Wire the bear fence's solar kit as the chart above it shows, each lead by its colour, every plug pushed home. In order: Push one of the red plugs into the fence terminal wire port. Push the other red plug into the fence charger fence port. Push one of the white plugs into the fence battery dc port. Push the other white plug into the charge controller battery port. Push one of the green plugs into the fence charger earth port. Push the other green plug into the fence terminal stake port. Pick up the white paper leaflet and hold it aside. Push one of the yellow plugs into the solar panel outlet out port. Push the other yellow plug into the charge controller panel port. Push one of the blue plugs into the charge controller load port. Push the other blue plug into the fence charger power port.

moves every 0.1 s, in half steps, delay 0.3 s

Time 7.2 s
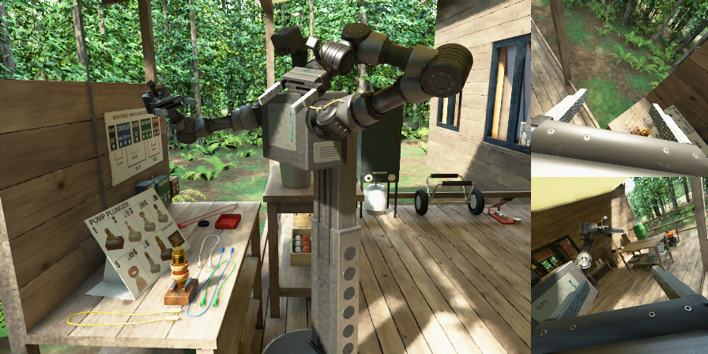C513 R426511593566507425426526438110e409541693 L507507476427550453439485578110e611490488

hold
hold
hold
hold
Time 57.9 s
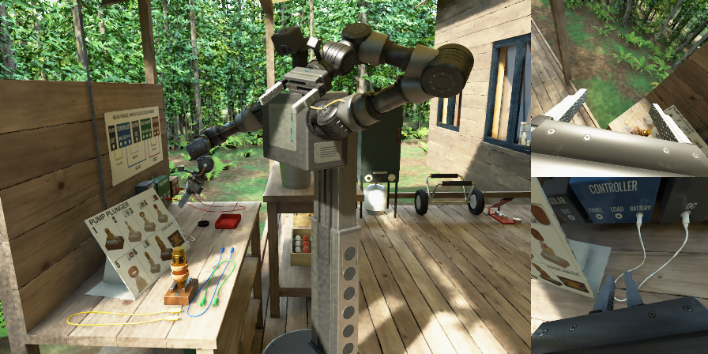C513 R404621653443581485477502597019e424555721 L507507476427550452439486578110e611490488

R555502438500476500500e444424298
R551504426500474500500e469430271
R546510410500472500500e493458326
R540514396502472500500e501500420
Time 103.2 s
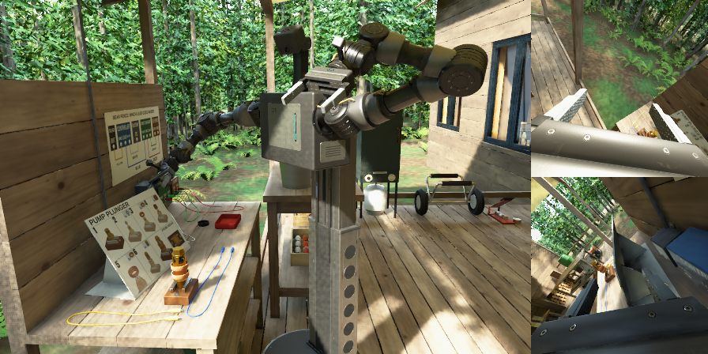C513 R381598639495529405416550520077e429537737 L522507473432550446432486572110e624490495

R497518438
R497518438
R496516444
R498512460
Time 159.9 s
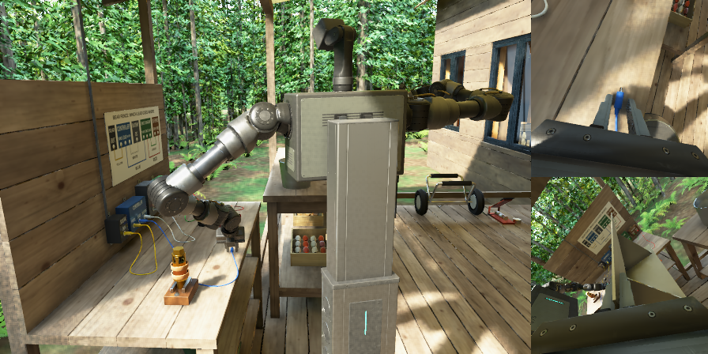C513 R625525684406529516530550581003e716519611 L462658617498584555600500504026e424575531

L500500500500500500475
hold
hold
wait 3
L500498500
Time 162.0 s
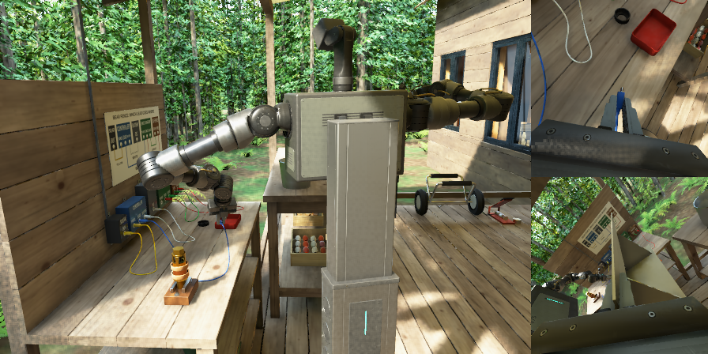C513 R625525684406529516530550581003e716519611 L449631630484584553595500530012e410558550

hold
hold
hold
B503500501
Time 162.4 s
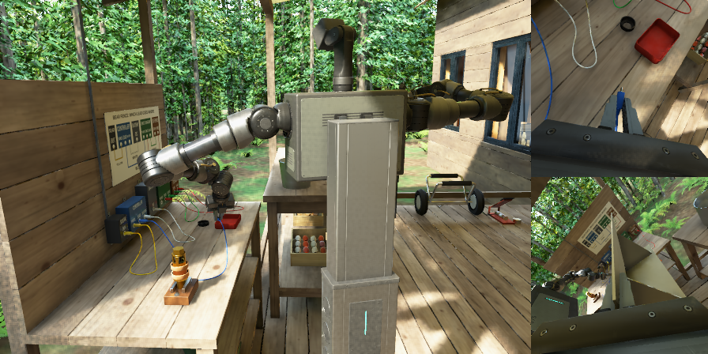C513 R625525684406529516530550581003e716519611 L447629632481584552594500534012e410557553

B511500505
B524500512
B537501518
B547501523
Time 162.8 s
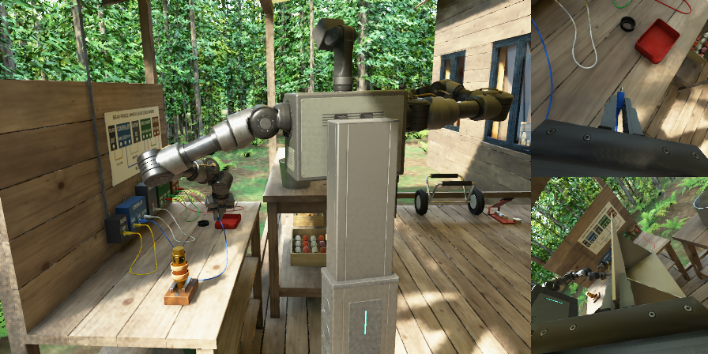C513 R625525684406529516529550581003e716519611 L447629632481583552594500534012e410557553

B555501526
R496500506 B561502529
L500500496500498500500 B566502532
B565502531
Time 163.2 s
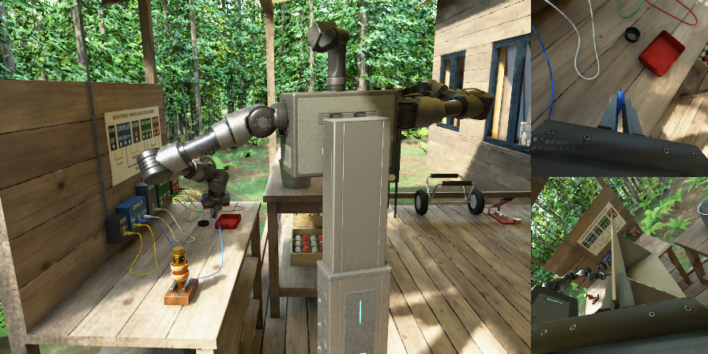C513 R614525704405529511525550583003e710519633 L439629642479583551592500539012e407557560

B565502529
R498498502 B559502528
B551501523
B542501519
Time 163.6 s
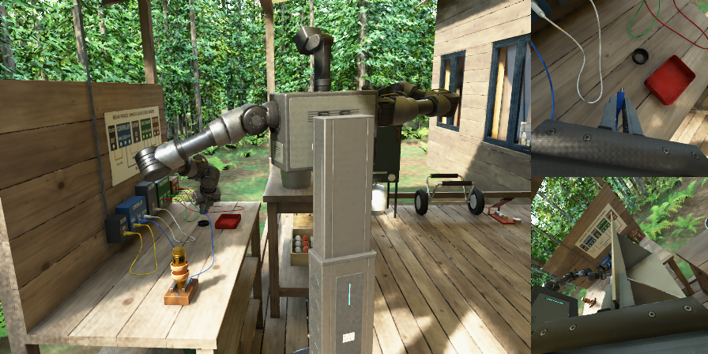C513 R594525735404529502517550585003e697519672 L426629657473584548588500548012e402557572

R506494488 L502496494 B530501514
B518500509
hold
R504494492
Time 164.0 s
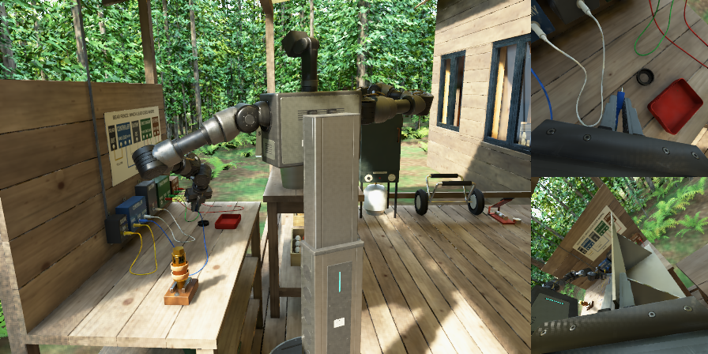C513 R577525758405530495511551585003e683519703 L415630668470584546584500554012e397557582

hold
hold
hold
hold
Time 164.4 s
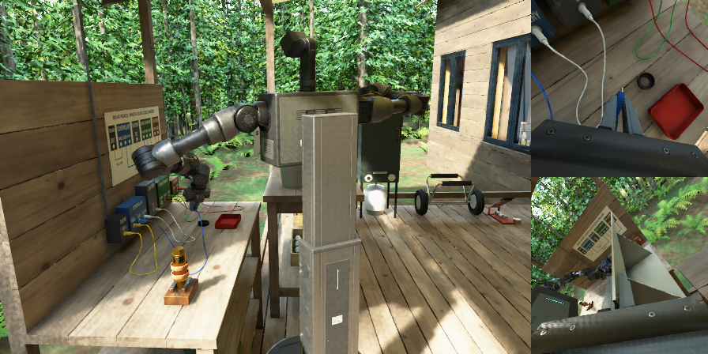C513 R576525759405529495511550586003e681519709 L414629669470584546584500555012e395557584

hold
hold
hold
hold
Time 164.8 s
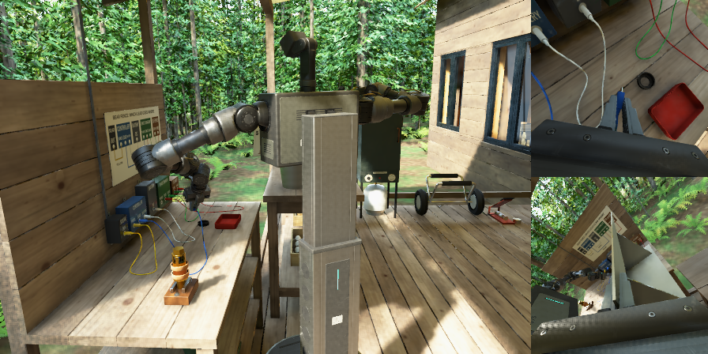C513 R575525760405529495511550586003e681519709 L414629669470584546584500555012e396557584

hold
L489500516502496500500
L479500533506490502500
L464500557510484504500
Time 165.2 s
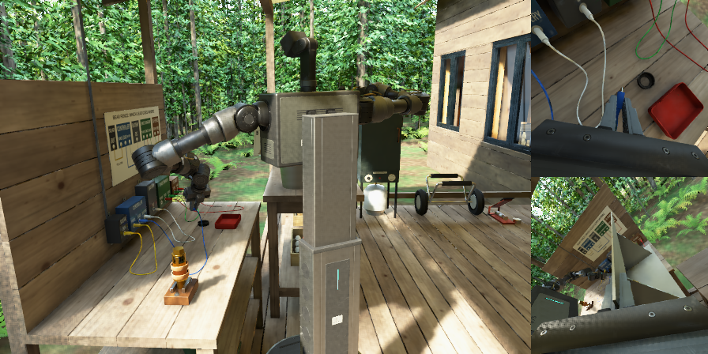C513 R576525759405529495511550586003e681519709 L414629669470584546584500555012e395557584

L451500574510480504500
L440500592512476504500
L436498602514474507500
L436500605516472509500
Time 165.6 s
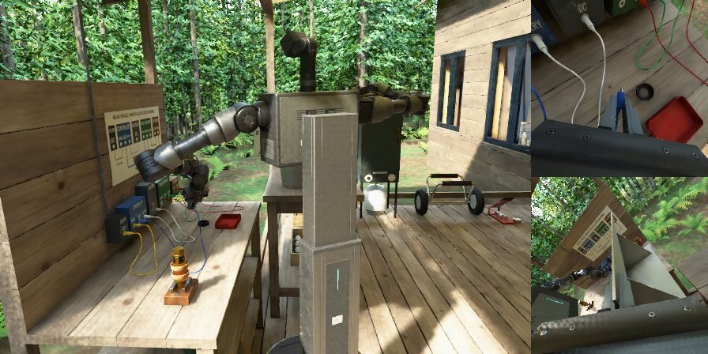C513 R576525759405529495511550586003e681519709 L409629676465581547579499561012e396561587

L438498604516468509500
L446500590514466505500
L457500574510464502500
L470500553502464498500
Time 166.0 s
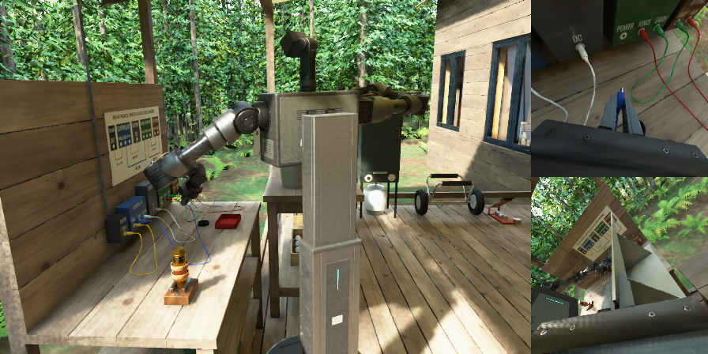C513 R576525760405529495511550586003e681519709 L398629694455576547569496572012e400572600

L478502537494464494500
L479508535490462488500
L476512541488462488500
L472514539488464488500
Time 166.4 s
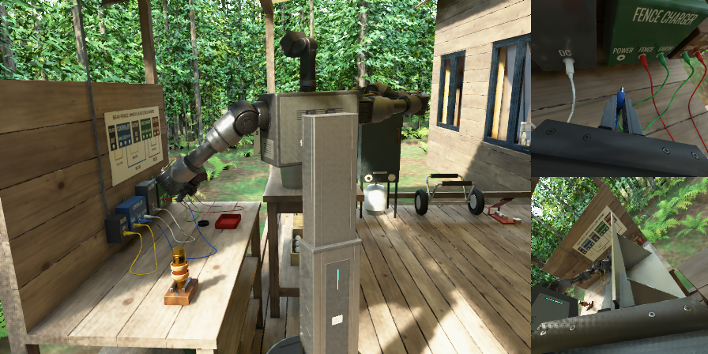C513 R576525759405529495511550586003e681519709 L388629709444573539550492586012e406582615

L471514531488466490500
L473514515490472490500
L478510505492478492500
L482508499496484496500
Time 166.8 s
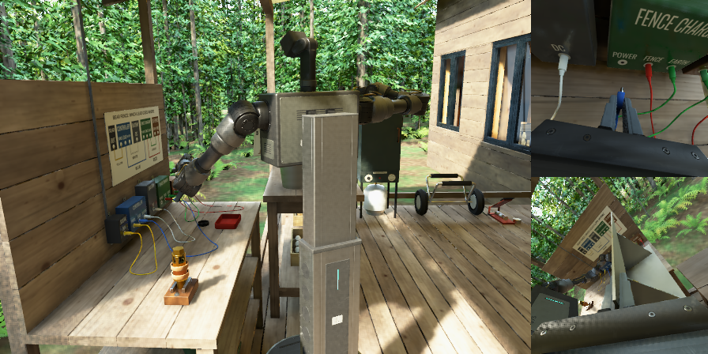C513 R576525760405529495511550586003e681519709 L383632718443580517524496597012e418589634

L486506499498488498500
hold
L496500498
hold
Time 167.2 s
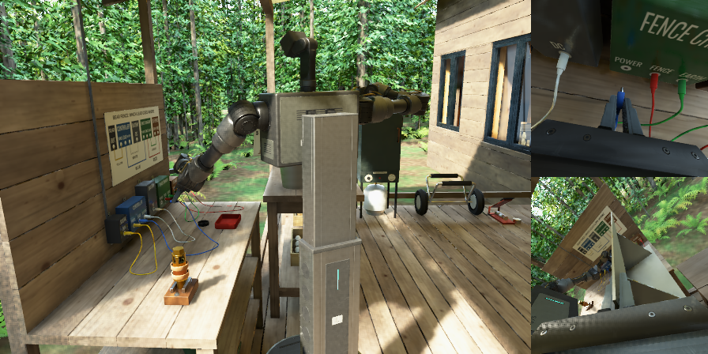C513 R576525759405529495511550586003e681519709 L379634719445584506511500599012e420587645

R500498498
hold
L496500500
L486502503
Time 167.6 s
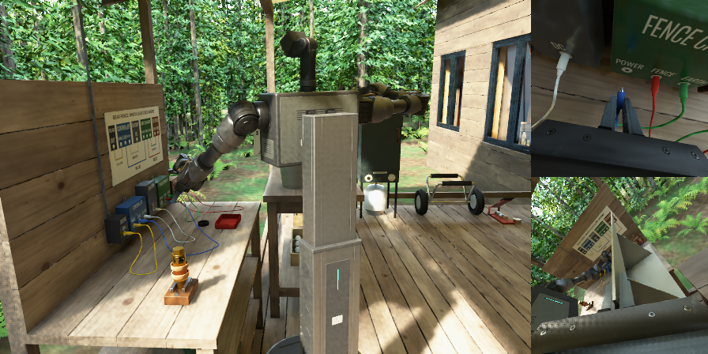C513 R576525760405529495511550586003e681519709 L378634719446584505508500600012e420586645

L474500507
L468500507
L470500505
L476500501
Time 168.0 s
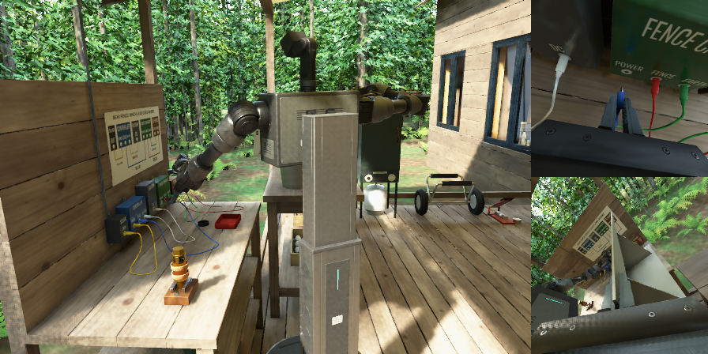C513 R576525759405529495511550586003e681519709 L376635719445584504508500600012e419585645

L480498501
L482498501
L480498501
L476498501
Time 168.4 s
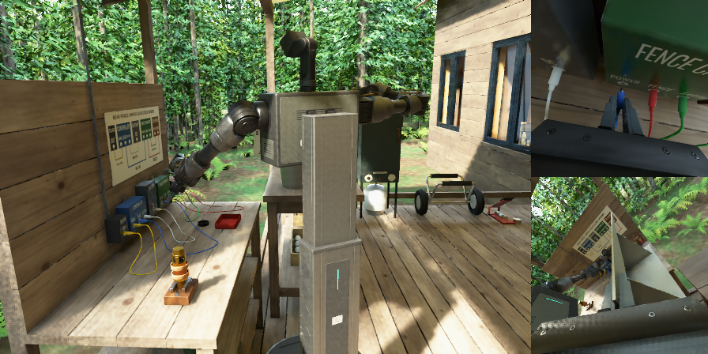C513 R576525759405529495511550586003e681519709 L371635720446584505508500600012e416581647

L470498503500500500500
L464498503
L462498502
L468498503
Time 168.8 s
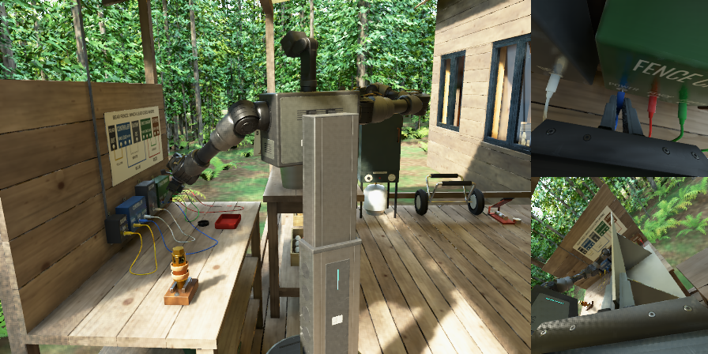C513 R576525759405529495511550586003e681519709 L368635721447584504508500600012e415579648

L472498503
L484498499
L494498500
R490498502 L500498498
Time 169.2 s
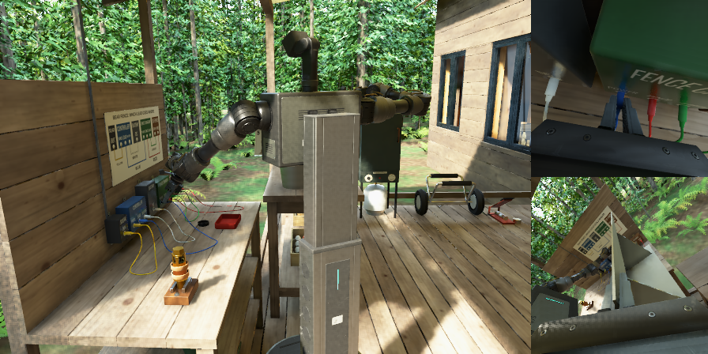C513 R577525759404529495511550586003e681519709 L367635721448585504509501600012e414577649

R498498498 L504498498
L504498498
hold
R502496498
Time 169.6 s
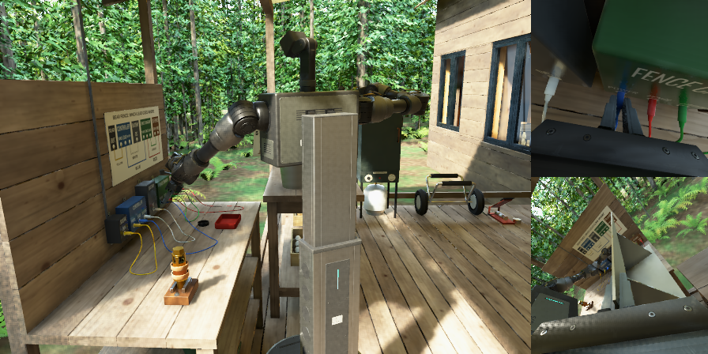C513 R575525760405529495511550586003e680519709 L367635721447584504508500600012e414579648

hold
L504498498500500500514
hold
hold
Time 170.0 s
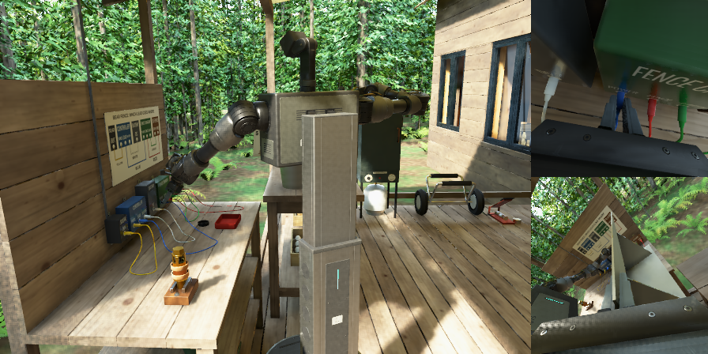C513 R575525760405529495511550586003e681519709 L367635721446584505508500600012e414579648

hold
hold
L508492498
L520478497
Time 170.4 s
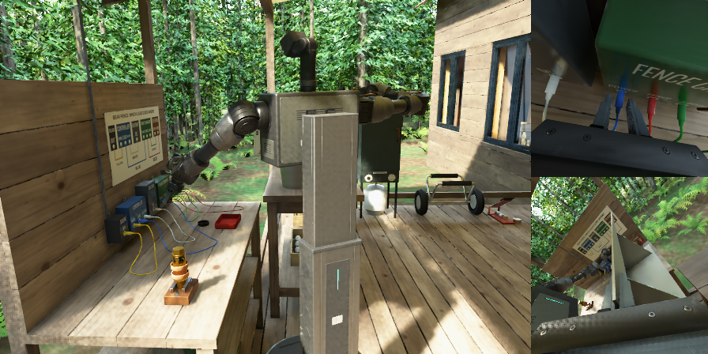C513 R576525759405529495511550586003e681519709 L368634721446584505509500600026e414579648

L538458496
L552444492500504502500
L553444488502512506500
L541452486506524512500
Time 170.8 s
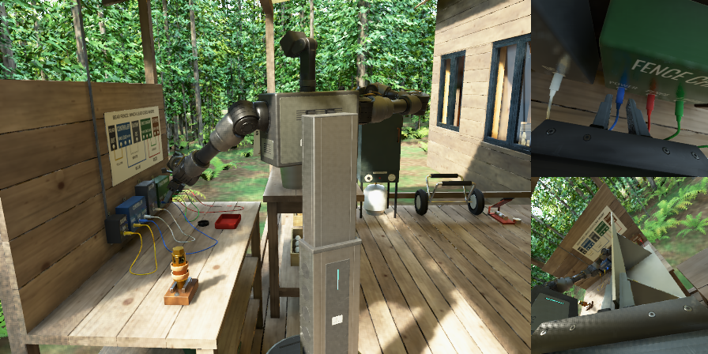C513 R575525759405529495511550586003e681519709 L370632720446584505509500600026e415580647

L533458485507532516500
L531460483509534518500
L533462481509534518500
L535462481507536518500e495520434
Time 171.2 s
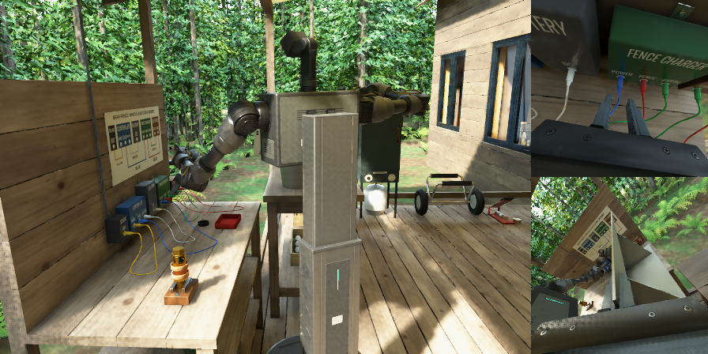C513 R576525760405529495511550586003e681519709 L380622718442581513520498598026e422588645

L537460483507536518500e485512429
L537460483509536518500e469496427
L535462483509534516500e453476432
L531466485507532516500e435452433
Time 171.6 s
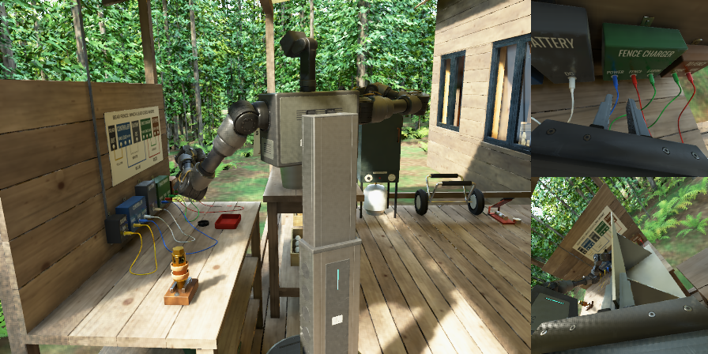C513 R576525759405529495511550586003e681519709 L386614715438572532543497590026e423594634

L527470487505526514500e426434441
L522478489506522510500e426422451
L518482493504516506500e439430466
L510490494502512504500e457444474
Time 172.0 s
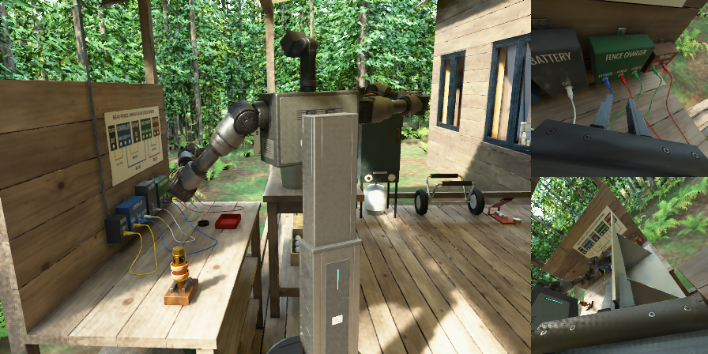C513 R576525759405529495511550586003e681519709 L393607712439562550562499578026e414590620

L504492496502506502500
hold
hold
L500500500
